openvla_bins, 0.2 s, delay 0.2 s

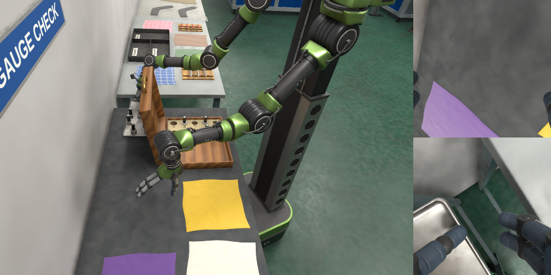R -394 -243 1724, -28 60 75, 38 -65 66, 33, tips 0 -25 146, 12 25 146, -12 25 146. L -186 206 1077, -49 77 40, 75 14 65, 126, tips 0 75 145, 12 -74 147, -12 -74 147. Base. Camera 1015, 7 -75 -66

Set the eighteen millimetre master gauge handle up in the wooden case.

127 125 131 128 128 128 35 128 128 127 128 128 128 128 128 128 128 128 128 128 128 128 255 128 128 128 128 128 128 128 128 128 128 128 128
